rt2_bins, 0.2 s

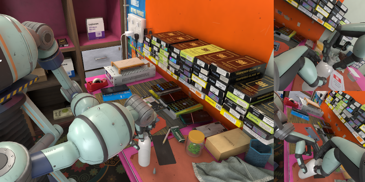R 530 140 153, 1 0 -100, -4 100 0, 17, tips 14 27 124, 24 56 125, 6 61 125, -10 41 58. L 528 144 103, 76 -50 -41, -55 -84 0, 40, tips 16 -19 124, 24 -74 125, 6 -73 125, -10 -43 56. Camera 687 -360 671, -29 79 -53, 94 34 0

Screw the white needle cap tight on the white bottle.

0 128 128 128 130 127 77 250 128 133 126 127 126 127 128 126 127 128 129 127 128 128 128 128 128 128 190 128 128 128 128 128 128 128 128 128 128 128 128
